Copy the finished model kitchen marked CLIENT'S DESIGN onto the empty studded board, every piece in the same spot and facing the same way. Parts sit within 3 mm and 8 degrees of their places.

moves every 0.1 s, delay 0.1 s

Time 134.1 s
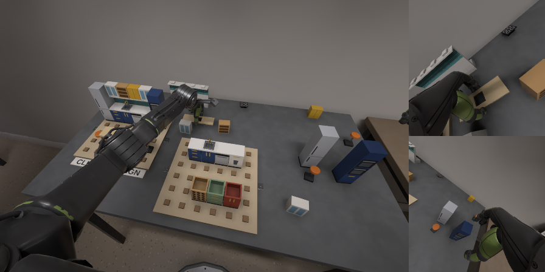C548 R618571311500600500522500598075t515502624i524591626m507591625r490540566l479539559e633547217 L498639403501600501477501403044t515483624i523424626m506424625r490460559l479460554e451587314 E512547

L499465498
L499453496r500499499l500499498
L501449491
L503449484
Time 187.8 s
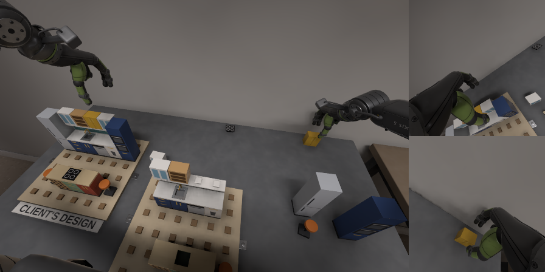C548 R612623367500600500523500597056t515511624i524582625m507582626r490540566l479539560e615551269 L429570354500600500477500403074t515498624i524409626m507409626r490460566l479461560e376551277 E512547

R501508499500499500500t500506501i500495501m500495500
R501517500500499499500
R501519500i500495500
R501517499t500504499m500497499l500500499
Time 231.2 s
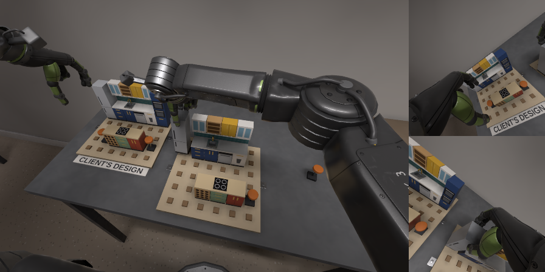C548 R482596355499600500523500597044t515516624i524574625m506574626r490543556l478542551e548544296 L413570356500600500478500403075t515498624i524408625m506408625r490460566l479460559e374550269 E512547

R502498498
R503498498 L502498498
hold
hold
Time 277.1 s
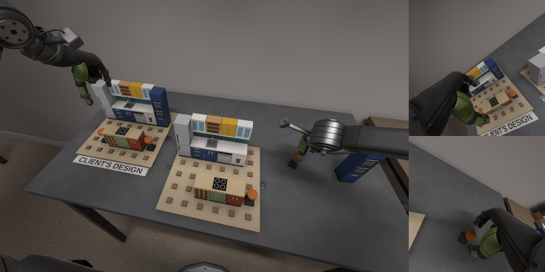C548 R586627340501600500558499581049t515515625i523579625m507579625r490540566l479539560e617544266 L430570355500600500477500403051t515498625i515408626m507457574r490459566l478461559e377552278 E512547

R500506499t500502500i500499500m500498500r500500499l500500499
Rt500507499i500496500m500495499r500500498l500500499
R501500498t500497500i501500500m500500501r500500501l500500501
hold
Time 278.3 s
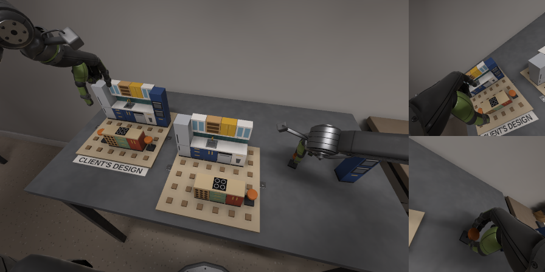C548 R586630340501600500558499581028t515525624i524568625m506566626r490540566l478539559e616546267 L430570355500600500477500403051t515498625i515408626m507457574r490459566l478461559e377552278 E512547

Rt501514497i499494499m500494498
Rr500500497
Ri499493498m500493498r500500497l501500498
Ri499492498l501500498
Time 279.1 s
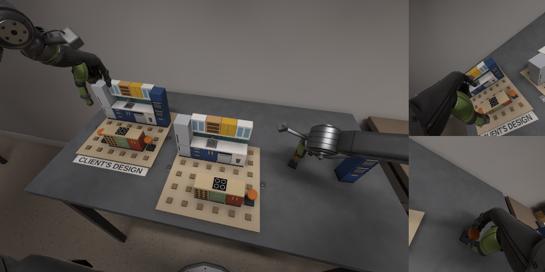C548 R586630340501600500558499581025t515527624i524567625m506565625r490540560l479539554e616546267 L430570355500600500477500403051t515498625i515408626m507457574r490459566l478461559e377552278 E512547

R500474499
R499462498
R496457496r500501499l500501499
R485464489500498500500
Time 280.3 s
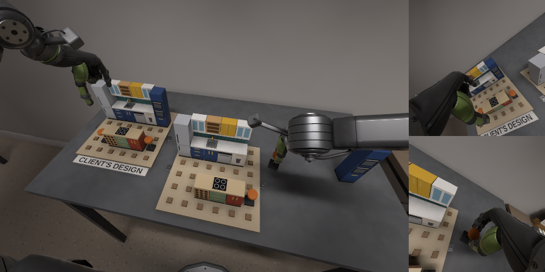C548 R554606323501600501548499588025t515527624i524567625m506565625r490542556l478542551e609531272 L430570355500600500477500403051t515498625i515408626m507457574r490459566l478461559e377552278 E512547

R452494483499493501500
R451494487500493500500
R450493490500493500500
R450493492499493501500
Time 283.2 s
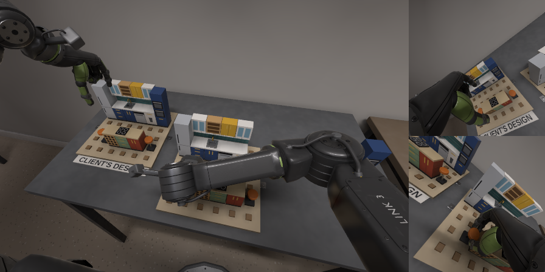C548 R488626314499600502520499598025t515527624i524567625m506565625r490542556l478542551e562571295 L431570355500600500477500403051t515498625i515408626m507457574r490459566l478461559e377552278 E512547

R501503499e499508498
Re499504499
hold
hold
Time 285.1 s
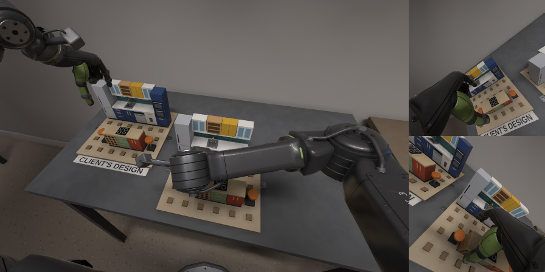C548 R497615315499600502519498598093t515493624i524601625m507601625r490541564l479539559e571563295 L431570355500600500477500403051t515498625i515408626m507457574r490459566l478461559e378552278 E512547

R551486504 Le500502500
R551489504
R551490503500499499500
R552490504
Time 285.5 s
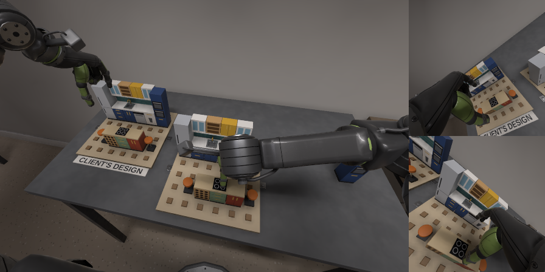C548 R518609317499600501519499598094t515492624i524601625m507601625r490541565l478539560e592555288 L430571354500600500477500403051t515498625i515408626m507457574r490459566l478461559e377552278 E512547

R552492504
R552491504e543499463
R552491504500499500500
R552492504
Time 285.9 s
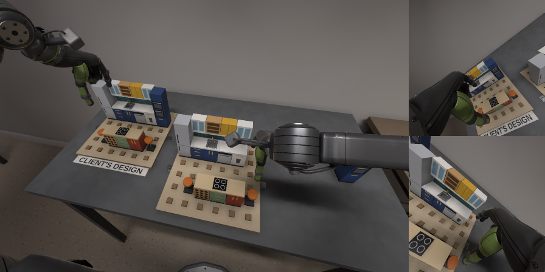C548 R541605319500600501518499598094t515492624i524601625m507601625r490541565l478539560e612553273 L430570355500600500477500403051t515498625i515408626m507457574r490459566l478461559e377552278 E512547

R552491504
R552491504
R552491505500499499500
R552491504
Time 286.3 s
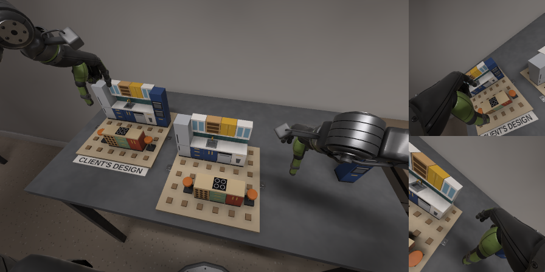C548 R564602321500600501517499599094t515492624i524601625m507601625r490541565l478539560e626552253 L430570355500600500477500403051t515498625i515408626m507457574r490459566l478461559e377552278 E512547

R552491504
R552491504500500500500
R551491504
R551491504500499500500
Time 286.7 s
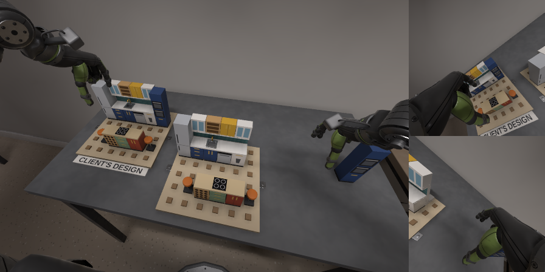C548 R587598324500600500516500599094t515492624i524601625m507601625r490541565l478539560e631551238 L430570355500600500477500403051t515498625i515408626m507457574r490459566l478461559e377552278 E512547

R552491504
R551491504
R550491504
R547492503e500496493
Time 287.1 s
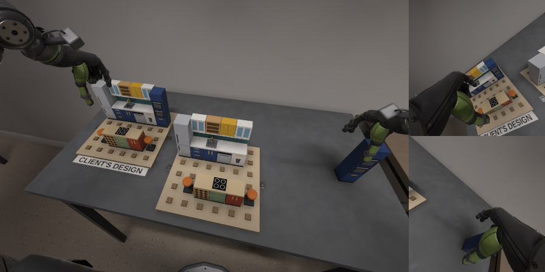C548 R610594326500600500515500599094t515492624i524601625m507601625r490541565l478539560e633551229 L430570355500600500477500403051t515498625i515408626m507457574r490459566l478461559e377552278 E512547

R538493502
R527494502
R514497501
hold
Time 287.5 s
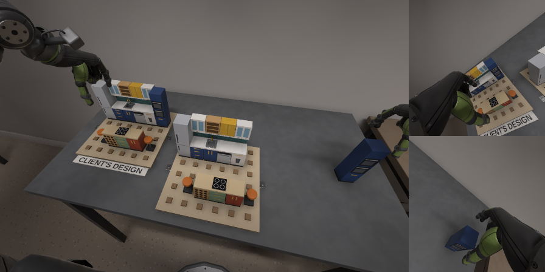C548 R626592327500600500515500599094t515492624i524601625m507601625r490541565l478539560e633550227 L430570355500600500477500403051t515498625i515408626m507457574r490459566l478461559e376552278 E512547

hold
hold
hold
hold
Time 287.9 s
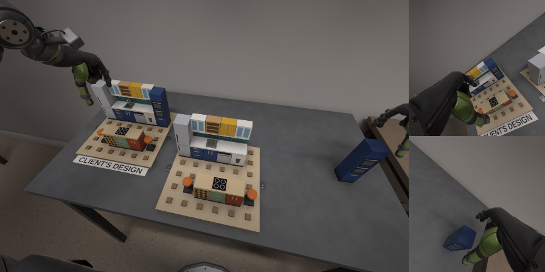C548 R628592327500600500515500599094t515492624i524601625m507601625r490541565l478539560e633550227 L430570355500600500477500403051t515498625i515408626m507457574r490459566l478461559e377552278 E512547

hold
R499499499
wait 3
R499509499500499500500t500512500i500488500m500488500
R499519500499499499500
R499521500t500511500i500489500m500488500
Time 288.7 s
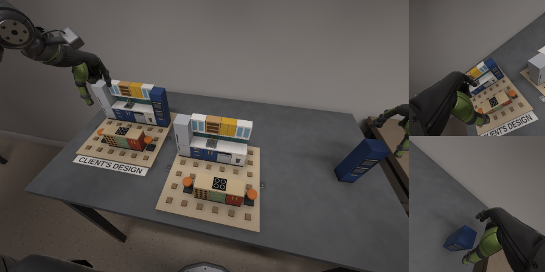C548 R627593327500600500514500599089t515495625i524598626m507599625r490541565l478539560e633551227 L430570355500600500477500403051t515498625i515408626m507457574r490459566l478461559e377552278 E512547

R499519499t500510500i500489500m500488500
R500514499t500512500i500488500m500488500
R500508499t500512500i500489500m500488500
R500503499t500510500m500495500
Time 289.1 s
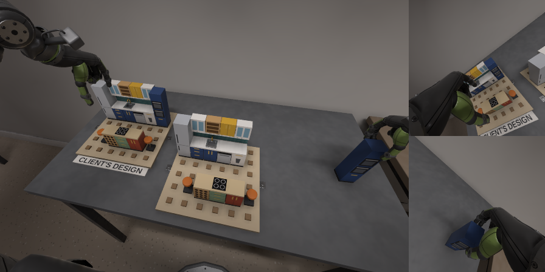C548 R627602328501600499514501599057t515510625i524582626m506582625r490541565l478539560e633553227 L430570355500600500477500403051t515498625i515408626m507457574r490459566l478461559e376552278 E512547

Rt500503500i500495500m500495500
Ri500497499m500498499
Rt501512498i499493499m500493498r500500498l501501498
Rt502523495i499489498m499490497r500500497
Rt502525494i499488498m499489497l501500497
R499498499t502526494i499485498m499486497r500500497l501500497
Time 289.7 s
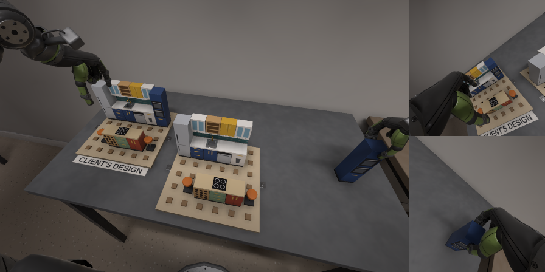C548 R627603328501600499514501599044t515517624i524576625m506576625r490541563l479540558e633553227 L430570355500600500477500403051t515498625i515408626m507457574r490459566l478461559e377552278 E512547

R496489499r500500497
R490480500i498485497l500500498
R475479502i498486497r500501497l500500498
R461482504t502524494i499487497m500488496l500500498
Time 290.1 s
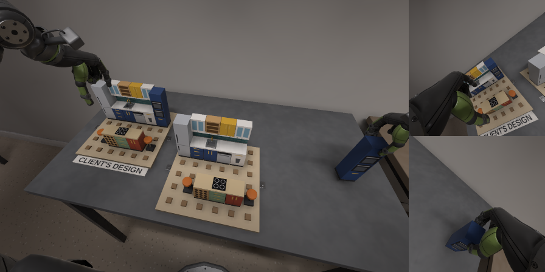C548 R624598328501600499514501599043t515517625i524575626m506575625r490541560l479539555e633552228 L430570355500600500477500403051t515498625i515408626m507457574r490459566l478461559e376552278 E512547

R453487506500501500500t501522495i499488498m500489497r500501497l500501498
R450490506500502501500t501521496i499489498l500501498e495493522
R448492506500502501500m500490497r500501498
R448493506500502500500t501521496l500501499
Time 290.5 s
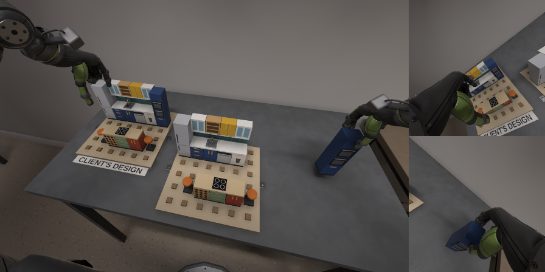C548 R603594331500600499516501599044t515516624i524575626m506575625r490542557l478540552e632550235 L430570355500600500477500403051t515498625i515408626m507457574r490459566l478461559e377552278 E512547

R449494505r500501499l500501499
R449494505500501500500
R449494506500502501500l500501499
R449494506500502501500
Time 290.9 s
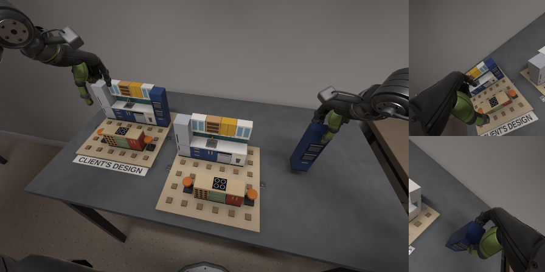C548 R581592334501600499518501598044t515516624i524575626m506575625r490543556l478541551e628548248 L430570355500600500477500403051t515498625i515408626m507457574r490459566l478461559e377552278 E512547

R449495506500502500500
R450496505e474492537
R452499505500501500500e472493535
R457502505e471497532
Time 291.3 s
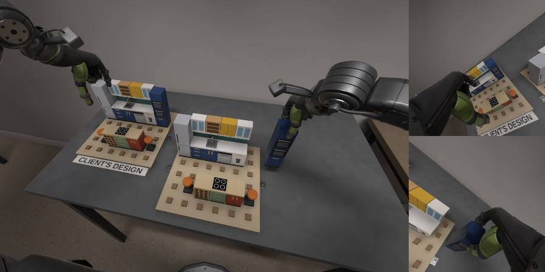C548 R558590337501600499521500598044t515516624i524575626m506575625r490543556l478542551e618545265 L430570355500600500477500403051t515498625i515408626m507457574r490459566l478461559e377552278 E512547

R471509502e480503521
R485513500501500501500e489506511
R496508499
hold
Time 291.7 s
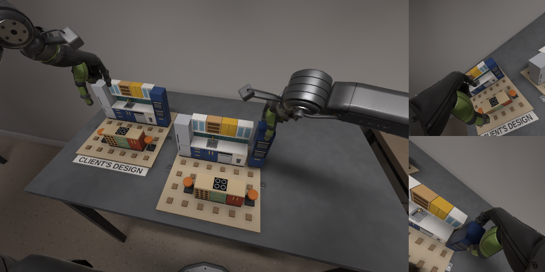C548 R547595338500600500522500598044t515516624i524575626m506575625r490543556l478542551e610546274 L430570354500600500477500403051t515498625i515408626m507457574r490459566l478461559e377552278 E512547

R501499498500500500500
hold
hold
R499499500
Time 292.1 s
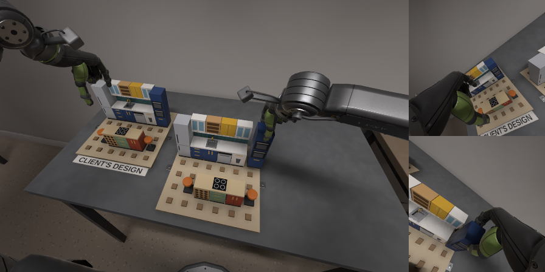C548 R547595338500600500522500598044t515516624i524575626m506575625r490543556l478542551e609546275 L430570355500600500477500403051t515498625i515408626m507457574r490459566l478461559e377552278 E512547

R499500501
R499501502
R498501502500500499500
R497501501
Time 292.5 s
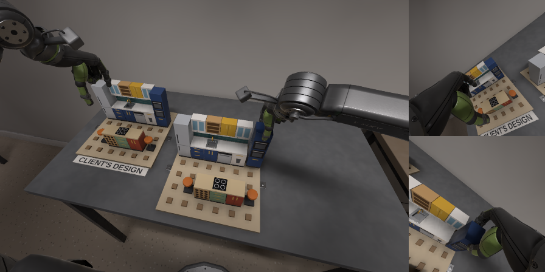C548 R546596340500600500522500598044t515516624i524575626m506575625r490543556l478542551e609546276 L430570355500600500477500403051t515498625i515408626m507457574r490459566l478461559e377552278 E512547

R498501500
R500502500
R501503499
R501503498
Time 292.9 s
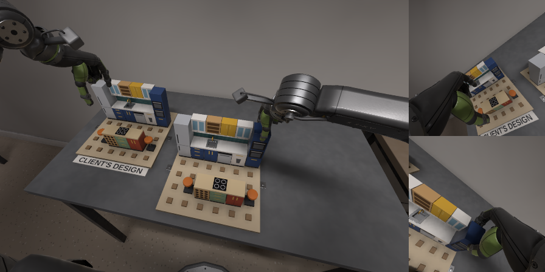C548 R545598340501600500522500598044t515516624i524575626m506575625r490543556l478542551e607547277 L430570354500600500477500403051t515498625i515408626m507457574r490459566l478461559e377552278 E512547

R500503498
R500503499
R501504499
hold
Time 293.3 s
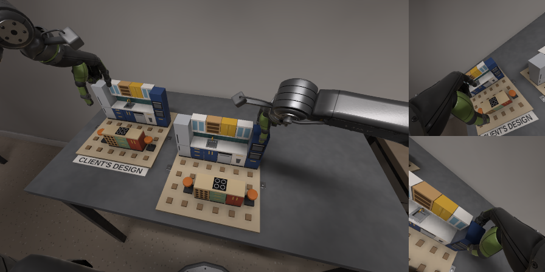C548 R545600340501600500522500598044t515516624i524574626m506575625r490543556l478542551e607548277 L430570354500600500477500403051t515498625i515408626m507457574r490459566l478461559e377552278 E512547

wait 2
Rt501516497i499492498m500492498
R501499499t500506500i500497500m500497500
Rt500499500i500501500m500501500
Rt500497500i500503500m500503500
Rt500496500i500505500m500505500
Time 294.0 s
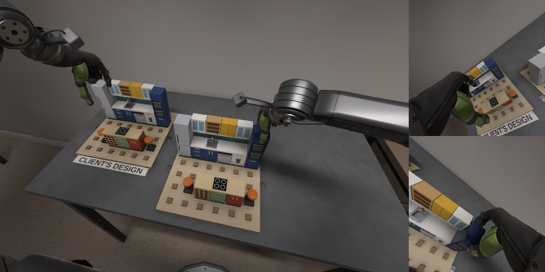C548 R545600340501600500522500598046t515515625i524575626m507575625r490543556l478542551e607548277 L430570355500600500477500403051t515498625i515408626m507457574r490459566l478461559e377552278 E512547

Rt500494500i500509500m500508500r500499502l501498503
Rt500496500i500506500m500506500r500498506l500499503
Rt500499500r500499505l501498506
Rr500499503l500499504
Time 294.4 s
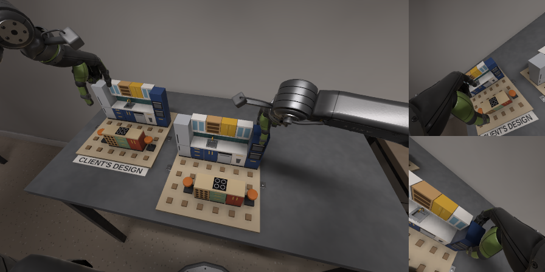C548 R545600340501600500522500598059t514509625i524583626m507583625r490541558l478541553e607548277 L430570355500600500477500403051t515498625i515408626m507457574r490459566l478461559e377552278 E512547

Rr500500502
Rr500500502l500500502
Rr500500502
Rr500500502l501500502
Rr500500502
R502492498t501492500i500508500m500508500r500500502
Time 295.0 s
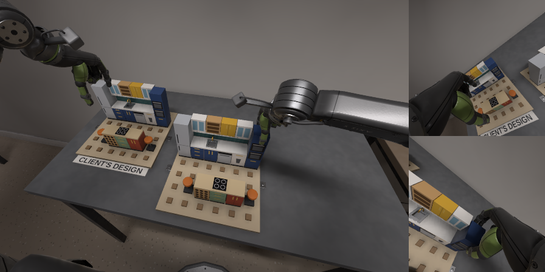C548 R545600340501600500522500598059t514510625i524583626m507583625r490541564l478540558e607548277 L430570355500600500477500403051t515498625i515408626m507457574r490459566l478461559e377552278 E512547

R503481497
R511472494r500499501
R524468489
R536470485t500499500
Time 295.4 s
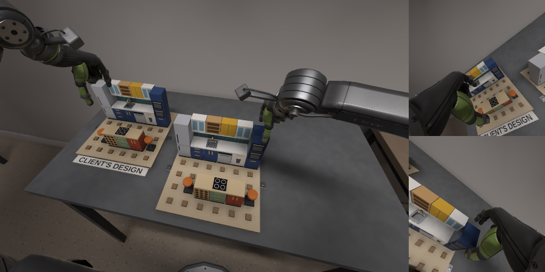C548 R547593339501600500522500598073t515503625i524591626m507591625r490541566l479540559e609545275 L430570355500600500477500403051t515498625i515408626m507457574r490459566l478461559e377552278 E512547

R543476483
R546481481
R546485481500500500500
R546488481
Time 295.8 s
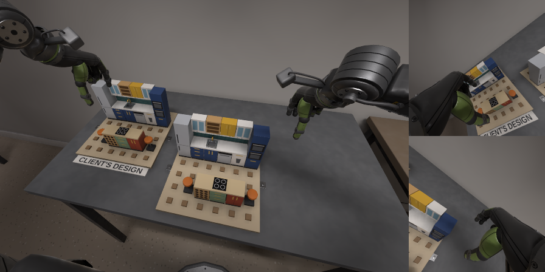C548 R565582333501600500522500598075t515502625i524591626m507591625r490540566l479540559e621542261 L430570355500600500477500403051t515498625i515408626m507457574r490459566l478461559e377552278 E512547

R547489481500500500500
R548489481
R548489481
R547489481
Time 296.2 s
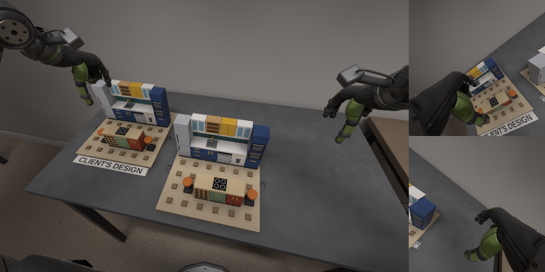C548 R585577325501600500522500598075t515502625i524591626m507591625r490540566l479540559e630544242 L430570355500600500477500403051t515498625i515408626m507457574r490459566l478461559e377552278 E512547

R547489481
R547489481
R545489481
R539491484500501500500
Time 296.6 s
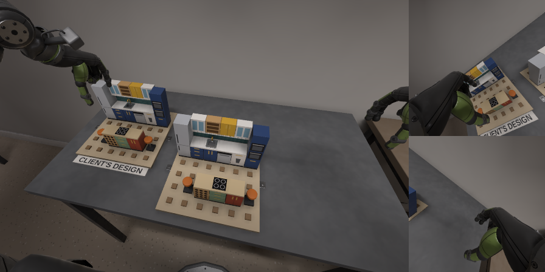C548 R606573317501600500522500598075t515502625i524591626m507591625r490540566l479540559e633547226 L430570355500600500477500403051t515498625i515408626m507457574r490459566l478461559e377552278 E512547

R530493488
R518495492500500500500
R507498496
hold
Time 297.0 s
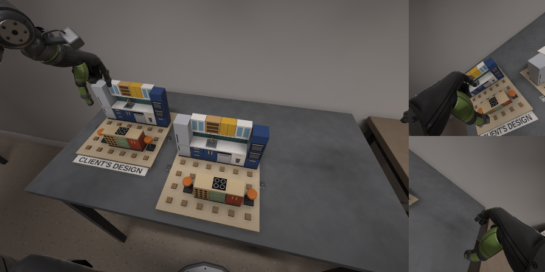C548 R619570311500600500522500597075t515502625i524591626m507591625r490540566l479540559e634548218 L430570355500600500477500403051t515498625i515408626m507457574r490459566l478461559e376552278 E512547

R499499499
hold
hold
hold
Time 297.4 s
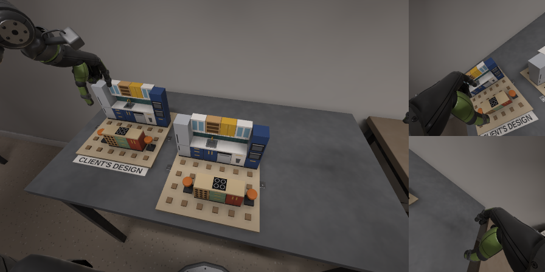C548 R620570311500600500522500597075t515502625i524591626m507591625r490540566l479540559e634548217 L430570355500600500477500403051t515498625i515408626m507457574r490459566l478461559e377552278 E512547

R499499499
hold
hold
hold
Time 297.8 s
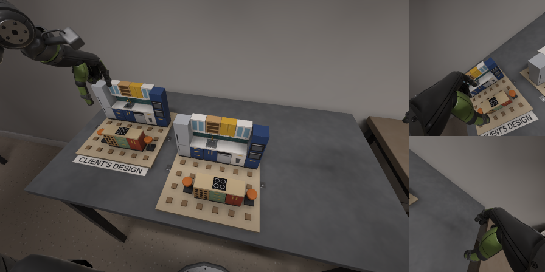C548 R619570311500600500522500597075t515502625i524591626m507591625r490540566l479540559e634548217 L430570355500600500477500403051t515498625i515408626m507457574r490459566l478461559e377552278 E512547

hold
hold
hold
hold
